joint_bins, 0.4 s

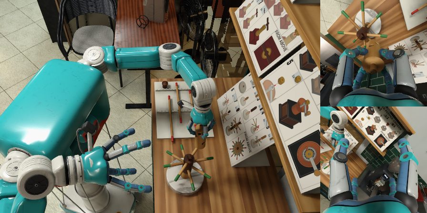R joints 81 74 -13 118 -94 73 -49, 422 -203 1489, 78 58 -24, 58 -81 -8, 126, tips 0 -73 123, 72 0 123, 0 72 123, -72 0 123. L joints 89 40 -57 78 89 -98 -2, 542 131 1172, 13 -11 -99, -52 84 -16, 37, tips 0 25 123, 26 0 123, 0 -26 123, -25 0 123. Torso joints 522. Base. Camera 543 -460 2054, -17 59 -79, 95 31 2

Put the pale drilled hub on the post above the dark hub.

129 127 127 128 127 128 129 255 128 128 128 128 128 128 128 128 128 128 128 128 152 80 117 62 130 106 126 45 128 128 128 128 128 128 128 128 128 128 128 128 128 128 128 128
